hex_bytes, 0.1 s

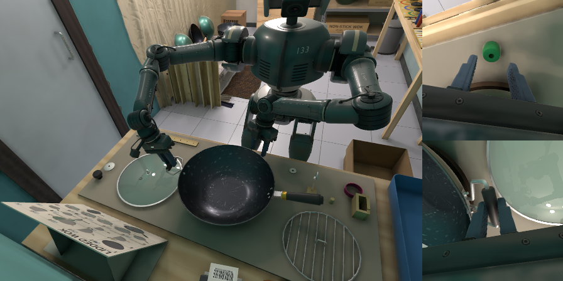R -218 641 555, 31 94 -13, -87 34 36, 17. L 123 686 632, -15 98 -13, 61 -1 -79, 48. Base. Camera 748, -7 69 72, 100 10 0

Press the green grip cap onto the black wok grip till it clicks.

800800800800800800E2A80B7F483D8008008008FD800800800
